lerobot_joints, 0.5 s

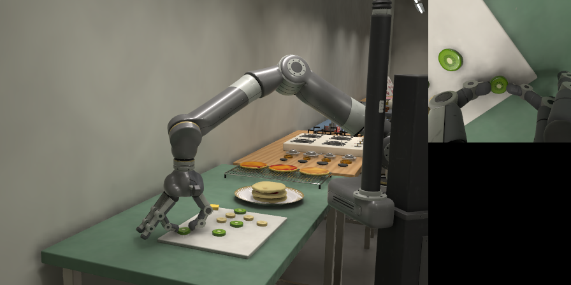R joints -62 51 40 79 -55 73 -8, 103 652 23, 0 2 -100, -8 100 2, 28, tips 0 -28 158, 30 118 162, 0 23 161, -30 116 164. Torso joints 666. Base. Camera -1219 970 510, 94 -29 -17, -29 -96 1
{"j1.pos": -61.6, "j2.pos": 50.9, "j3.pos": 40.2, "j4.pos": 79.0, "j5.pos": -54.8, "j6.pos": 72.5, "j7.pos": -7.7, "grip.pos": 18, "thumb_x.pos": 0.0, "thumb_y.pos": -28.2, "thumb_z.pos": 158.3, "index_x.pos": 30.3, "index_y.pos": 118.1, "index_z.pos": 162.3, "middle_x.pos": 0.0, "middle_y.pos": 23.2, "middle_z.pos": 160.8, "ring_x.pos": -30.3, "ring_y.pos": 115.9, "ring_z.pos": 164.5, "t1.pos": 666.2, "forward.pos": 0.0, "left.pos": 0.0, "turn_left.pos": 0.0}

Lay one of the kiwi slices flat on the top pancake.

{"j1.pos": -58.3, "j2.pos": 47.8, "j3.pos": 42.5, "j4.pos": 81.7, "j5.pos": -54.8, "j6.pos": 73.9, "j7.pos": -8.8, "grip.pos": 16, "thumb_x.pos": 0.0, "thumb_y.pos": -27.1, "thumb_z.pos": 157.7, "index_x.pos": 30.3, "index_y.pos": 119.1, "index_z.pos": 161.4, "middle_x.pos": 0.0, "middle_y.pos": 21.2, "middle_z.pos": 160.6, "ring_x.pos": -30.3, "ring_y.pos": 121.9, "ring_z.pos": 159.5, "t1.pos": 666.3, "forward.pos": 0.0, "left.pos": 0.0, "turn_left.pos": 0.0}
